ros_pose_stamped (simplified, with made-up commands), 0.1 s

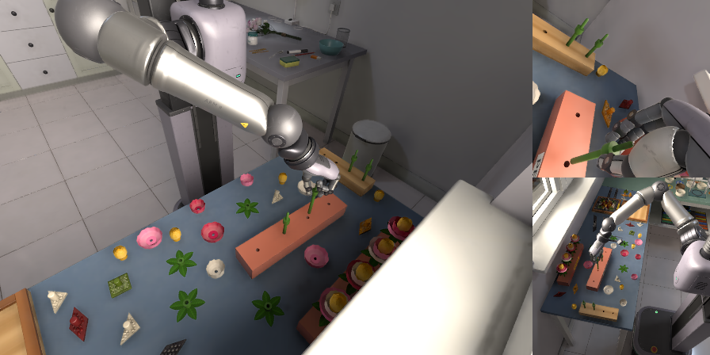R 522 -69 138, 0 0 -100, 56 83 0, 10, tips 13 28 105, 20 51 105, 6 49 106, -8 34 53. Base. Camera 723 -423 549, -51 50 -70, 66 75 6
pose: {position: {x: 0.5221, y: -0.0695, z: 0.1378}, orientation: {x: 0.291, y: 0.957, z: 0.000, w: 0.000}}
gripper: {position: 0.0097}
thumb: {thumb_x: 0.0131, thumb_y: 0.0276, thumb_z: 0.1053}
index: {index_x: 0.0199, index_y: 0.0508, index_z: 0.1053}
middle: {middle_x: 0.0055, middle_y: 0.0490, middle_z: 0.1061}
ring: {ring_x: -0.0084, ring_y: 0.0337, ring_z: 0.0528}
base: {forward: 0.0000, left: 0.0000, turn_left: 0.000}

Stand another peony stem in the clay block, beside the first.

pose: {position: {x: 0.5223, y: -0.0697, z: 0.1343}, orientation: {x: 0.290, y: 0.957, z: -0.001, w: 0.001}}
gripper: {position: 0.0000}
thumb: {thumb_x: 0.0131, thumb_y: 0.0325, thumb_z: 0.1043}
index: {index_x: 0.0193, index_y: 0.0499, index_z: 0.1056}
middle: {middle_x: 0.0054, middle_y: 0.0462, middle_z: 0.1053}
ring: {ring_x: -0.0084, ring_y: 0.0336, ring_z: 0.0535}
